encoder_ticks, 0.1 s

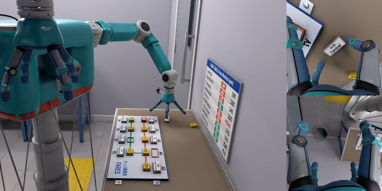R joints 93 86 -62 113 -64 104 156, 366 -329 1281, 0 -1 -100, 23 97 -1, 126, tips 0 -73 123, 72 0 123, 0 72 123, -72 0 123. L joints 59 84 -104 92 -87 41 123, 356 540 866, 1 0 -100, -24 97 0, 72, tips 0 43 123, 94 0 110, 0 -43 123, -96 0 109. Torso joints 569. Base. Camera 717 -666 1435, -36 86 -35, 92 40 3
3101,3028,1347,3339,1318,3234,3820,126,0,-73,123,72,0,123,0,72,123,-72,0,123,2722,3000,863,3099,1056,2511,3450,72,0,43,123,94,0,110,0,-43,123,-96,0,109,569,0,0,2048

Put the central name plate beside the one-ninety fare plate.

3102,3028,1347,3338,1318,3234,3820,126,0,-73,123,72,0,123,0,72,123,-72,0,123,2729,2994,848,3094,1061,2502,3448,72,0,43,123,97,0,108,0,-43,123,-95,0,109,569,0,0,2048
